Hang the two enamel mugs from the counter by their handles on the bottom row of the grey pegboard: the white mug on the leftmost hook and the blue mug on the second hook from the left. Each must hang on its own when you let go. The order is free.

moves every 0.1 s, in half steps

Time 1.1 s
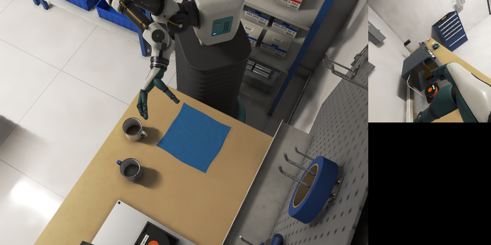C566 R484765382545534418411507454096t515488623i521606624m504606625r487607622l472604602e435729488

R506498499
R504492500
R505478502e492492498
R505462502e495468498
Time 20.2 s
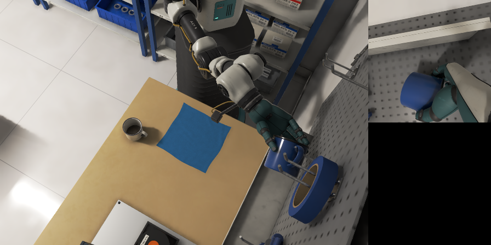C566 R566699320525466409576565496079t515500625i521595625m504594625r487593622l473591609e529753421

Rt500493500i500507500m500507500r500509500l499510496
Ri500504500r500506500
Ri500502500
Rt500499500
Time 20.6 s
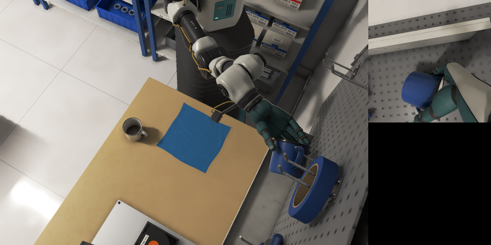C566 R566699320525466409576565496092t515493625i521601625m504601625r487601622l472599605e529753421

R500498509
R500500516
R496504527
R495504537
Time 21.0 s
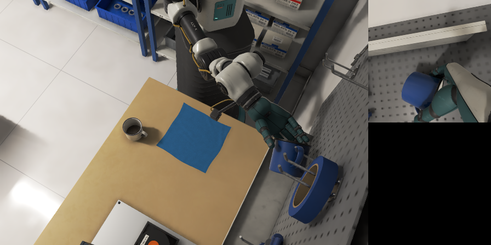C566 R565700323525465409576565496093t515493625i521601625m504601625r487601622l472600605e530756421

R494506540
R495506537
R497504529
R500502521
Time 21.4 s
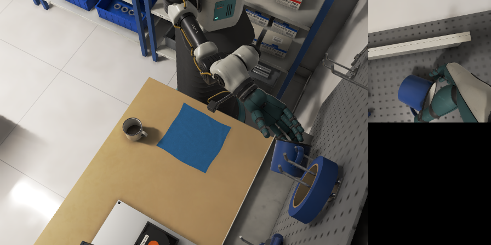C566 R564702330525465410576565496093t515493625i521601625m504601625r487601622l472600605e532763421

hold
hold
R502496504
hold
R500496504t500495499i500505499m500505500r500506500l500505497
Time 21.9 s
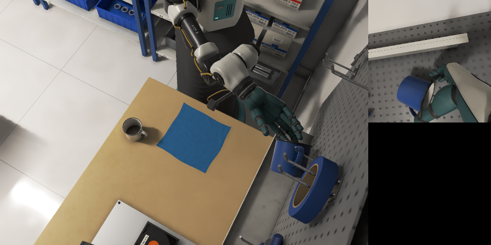C566 R563702331525466409576565496093t515493624i521602625m504601625r487602622l472600605e532764422

R493498508
R484500513t500496499
R467502522
R449504532
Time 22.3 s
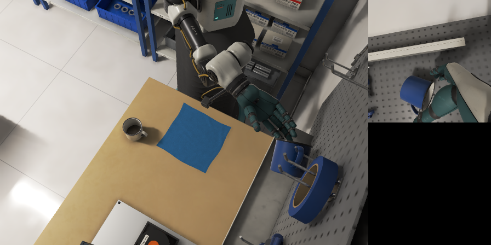C566 R558703334525466409576565496096t515488623i521606624m503606625r487607622l472602603e530767421

R428508536
R418516537502502499500
R417530524507508501500
R422546507510512502500
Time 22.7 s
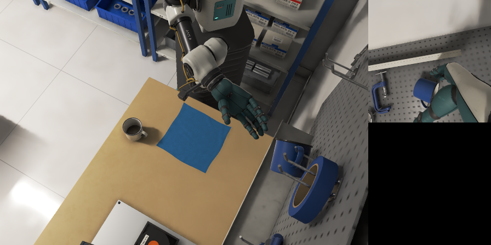C566 R540709340521469408575566495096t515488623i521606624m503606625r487607622l472602603e520775418

R431560489513516502500
R439568476515520503500
R443574469516524505500
R444576471516524505500
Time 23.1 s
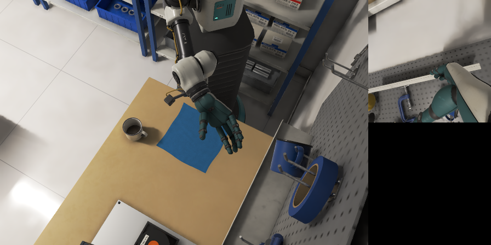C566 R526726334508480402573568491096t515488623i521606624m503606625r487607622l472602603e512784418

R442578472516524505500
R439576476516526505500
R438578481516526505500
R438576485514526506500
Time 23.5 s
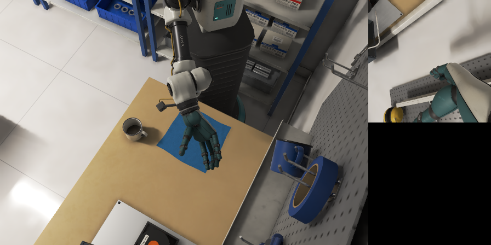C566 R511744328490492401568572487096t515488623i521606624m503606625r487607622l472602603e507792420

R434578487514526509500
R434576492514526509500
R435574496514526509500
R430574501514526509500
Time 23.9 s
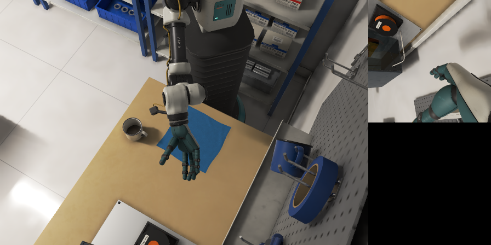C566 R495761326471500404560578482096t515488623i521606624m503606625r487607622l472602603e501800423

R430572505513526511500
R428570509511526512500
R428568513511526512500
R425566517512528514500
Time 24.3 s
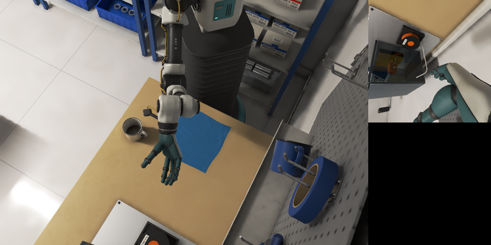C566 R478778329453505412549584479096t515488623i521606624m503606625r487607622l472602603e494807428

R424564522511528517500
R423562525511526517500
R421560531509526518500
R421556535510528519500
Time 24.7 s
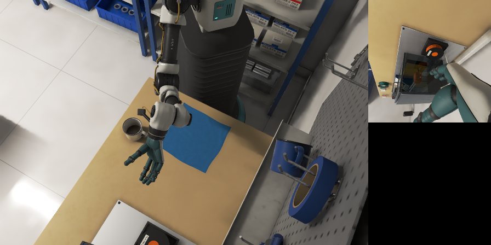C566 R460792335435505424533592477096t515488623i521606624m504606625r487607622l472602603e486814433

R420552538510528522500
R422546541508526523500
R424542545509524525500
R425538547507524526500
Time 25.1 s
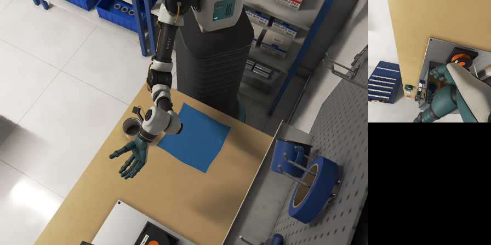C566 R445801343423498436515597479096t515488623i521606624m504606625r487607622l472602603e478819441

R428532547506522528500
R431526548506522528500
R434520551506520528500
R439514551505518531500
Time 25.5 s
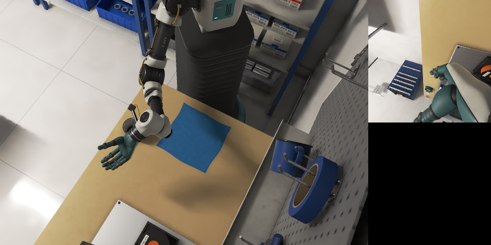C566 R427808355416482449488598484096t515488623i521606624m504606625r487607622l472602603e469823449

R442510549505516531500
R447506549505514531500
R450502547504512534500
R455498547504512534500
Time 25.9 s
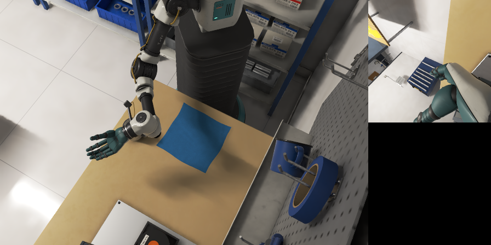C566 R415809365418463457463592491096t515488623i521606624m504606625r487607622l472602603e460825458

R458496545504510534500
R463494542504508534500
R469490539504504534500
R474488536505502536500
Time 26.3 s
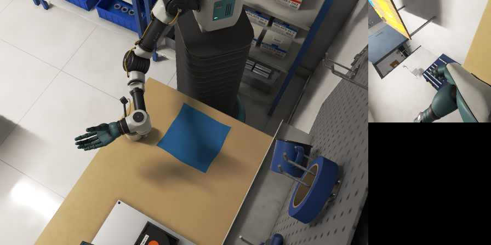C566 R408807374428445458441580496096t515488623i521606624m504606625r487607622l472602603e452824466

R478488532504502537500
R482488530505500536500
R487488527505498536500
R491488525505496536500
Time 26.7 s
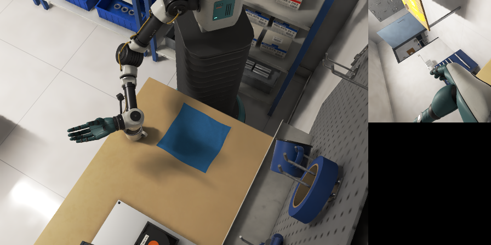C566 R405805380445429455421562499096t515488623i521606624m504606625r487607622l472602603e444822474

R494488523507492535500
R500490521509492534500
R503492519509490534500
R504494516509488534500
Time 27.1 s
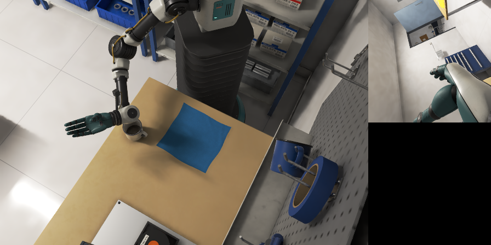C566 R405803384468421447408540496096t515488623i521606624m504606625r487607622l472602603e437817481

R508498514511486533500
R511500512510486531500
R513502511511486530500
R515506510511484530500
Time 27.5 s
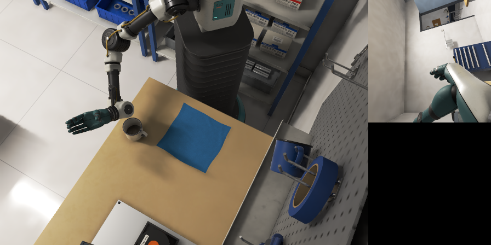C566 R408804386493422438402518488096t515488623i521606624m504606625r487607622l472602603e431811486

R517510511513482529500
R517510511513482529500
R519514510514482526500
R519518510516482526500
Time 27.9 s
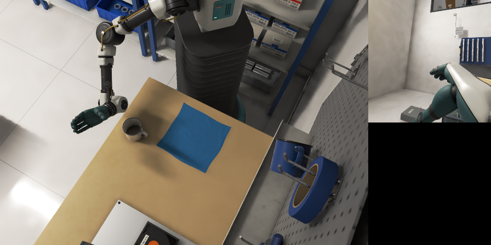C566 R412808388517430431403500475096t515488623i521606624m503606625r487607622l472602603e426804490

R519520510516480526500
R520522512516480526500
R518524513518480525500
R519528515519478524500
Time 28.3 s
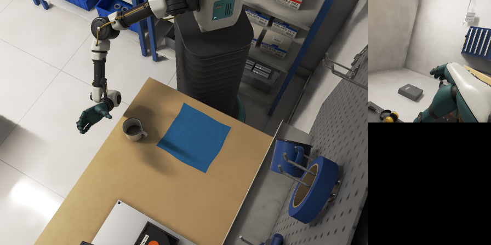C566 R417815391540445427409487460096t515488623i521606624m504606625r487607622l472602603e422797491

R517530516520478521500
R518532517520480521500
R518532520520480521500
R516534521522478520500
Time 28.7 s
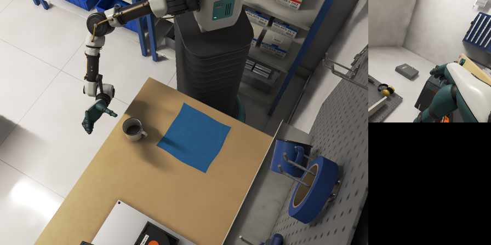C566 R421823395559464428419482444096t515488623i521606624m504606625r487607622l472602603e419790492

R512536523522478520500
R511538526524478519500
R511538528523478517500
R510538531523480517500
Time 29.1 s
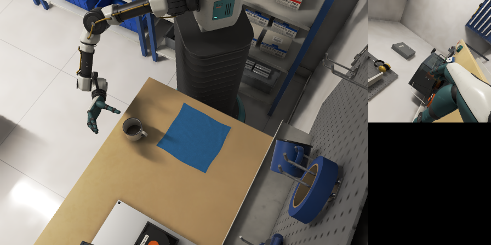C566 R423833401574485434432483428096t515488623i521606624m503606625r487607622l472602603e417784490

R508538532526480518500
R506538533526480518500
R504538537525480516500
R503536539525480514500
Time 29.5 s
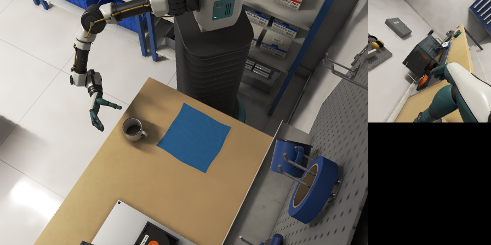C566 R424844409583506445445490417096t515488623i521606624m503606625r487607622l472602603e415778488

R501530536523482513500
R500522530520486512500
R499516523516490509500
R500512518513492507500
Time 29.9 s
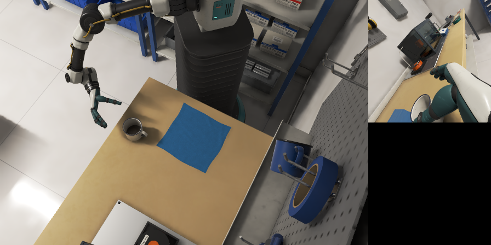C566 R423850416587519455454499411096t515488623i521606624m503606625r487607622l472602603e415774485

R503504510506494503500
hold
hold
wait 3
R505492497
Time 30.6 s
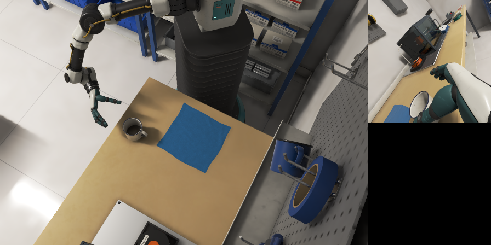C566 R424851417588521457456500410096t515488623i521606624m504606625r487607622l472602603e415774484

R504492495
hold
hold
R504496500
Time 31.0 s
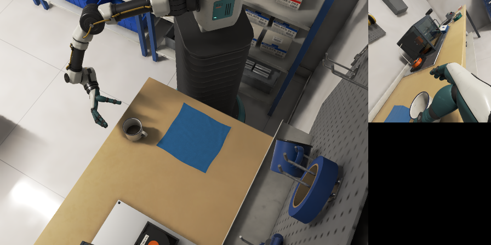C566 R424851416588521457456500410096t515488623i521606624m504606625r487607622l472602603e415774484

R510502497
R515510494
R526526489
R536542483
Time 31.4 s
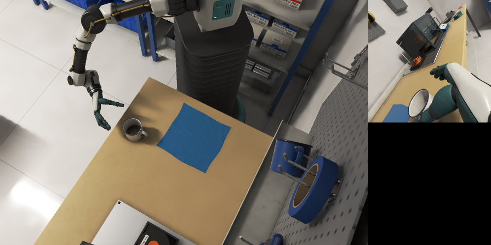C566 R426854415588520457456500410096t515488623i521606624m503606625r487607622l472602603e415779488

R546552480
R550554478
R547542477
R544526477
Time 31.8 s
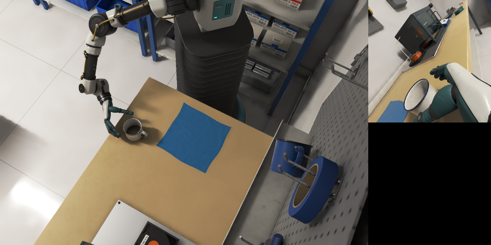C566 R437866410588520457456500410096t515488623i521606624m504606625r487607622l472602603e420794494

R545514478
R544508481
R534504484
R524502490
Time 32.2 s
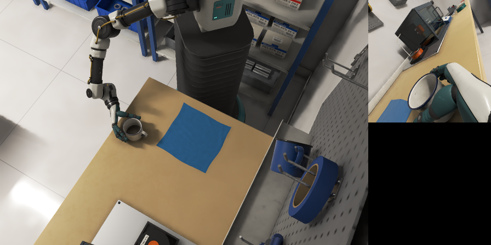C566 R445869406588520457456500410096t515488623i521606624m504606625r487607622l472602603e422798494

hold
hold
hold
R504496498t500511502i500484502m500489500r500488500l500490505
hold
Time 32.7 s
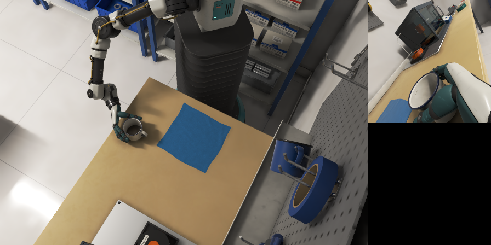C566 R445869406588521457456500410096t515491624i521602625m504603626r487604622l472600605e422798494

R504496500t500514501i500487500m500489500r500489500l500489504
Rt500505500i500497500m500494500r500494500l500499501
Rt500509502i500497501m500499500
Rt501523501i500490501m500497500
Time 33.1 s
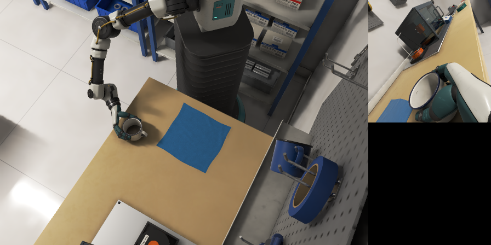C566 R445869406588521457456500410077t515500625i521592626m504593626r487592622l473590609e422798494

Rt501534499i499483500m501494499
Rr500495500
Rt501531497i499479499m500490499l500498501
Rr501494500
R504498498r501494500
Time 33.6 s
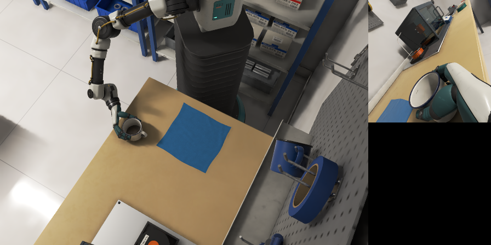C566 R445869406588521457456500410074t515502625i521591626m503592625r487592622l473590609e422798494

Rt501532497i500481500r501494500
hold
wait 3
R502500499
hold
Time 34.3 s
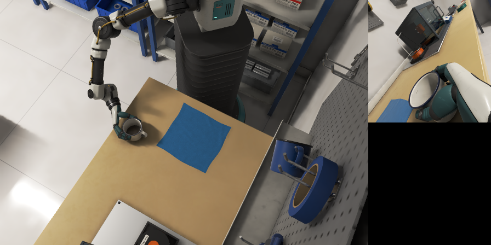C566 R446869405588520457456500410074t516502625i521591626m504592625r488592621l473590609e422799494

hold
R502490499
R504476498
R509454495499502498500
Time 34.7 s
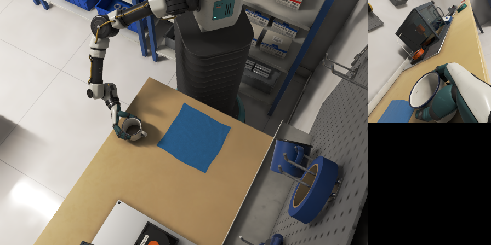C566 R446866405588521456456500410074t516502625i521591626m504592625r488592621l472590609e421797494

R511440492499502494500t500533498m501492500r500494500l501501500
R513438482498506483500
R513444473498512474500t500532498l500499500
R508452468498514467500
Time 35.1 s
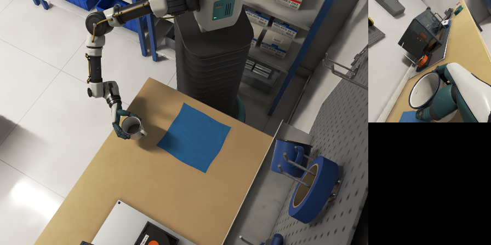C566 R448854401587508451450506413074t516502625i521591626m504592625r487591621l473589609e418788491

R505456468497512465500
R504458469496512466500
R502458470496512466500
R501458472495512464500
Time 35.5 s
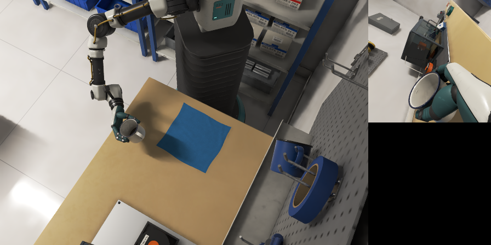C566 R447844393581484443446517418074t516502625i521590626m504591625r487591621l473588609e419791491

R499458473495510464500
R498458474496510466500
R496460475497510465500
R494462476495508464500t499533498m500493500l499502499
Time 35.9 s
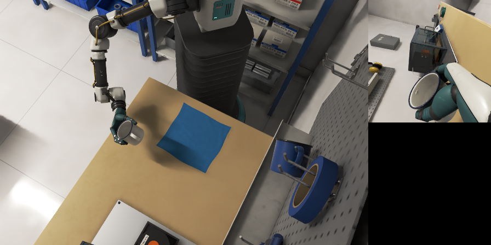C566 R445835388569461439446528421074t516502625i521590626m504591625r487591621l473588609e420794491

R493462479495508464500
R493462479496508466500
R491462480493506465500
R491464482493506465500
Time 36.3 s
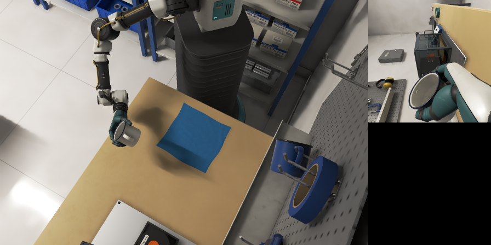C566 R442827383553442438451538422074t515502625i521590626m504591625r487591621l473589609e422797490

R489466483493506465500
R489466483493504465500
R487468484493504465500
R488470486493504465500
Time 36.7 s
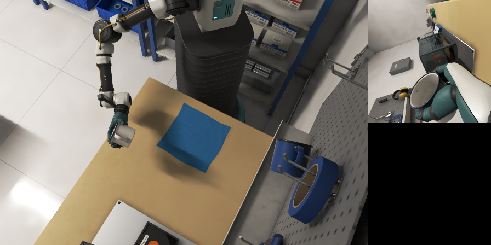C566 R438820380534427440459546421074t515502625i521590626m504592625r487591621l473589609e423800490

R488470486493504465500
R486470487493504465500
R487472489492504464500
R485474490490502464500
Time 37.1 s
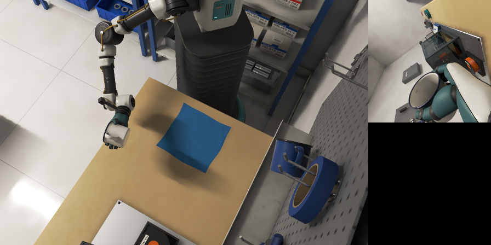C566 R434814377511417445470550419074t515502625i521590626m504592625r487591621l473589609e425803489

R485476490490502464500
R485478490491502466500
R485480490491502466500
R485480490488502465500
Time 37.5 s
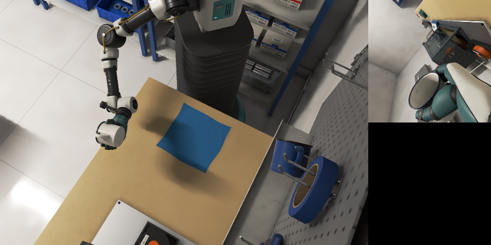C566 R429810375488413451482550415074t515502625i521590626m504592625r487591621l473589609e427805488

R486480491488502465500
R486482494488500465500t498533498
R486484494488500465500
R486486491488500465500
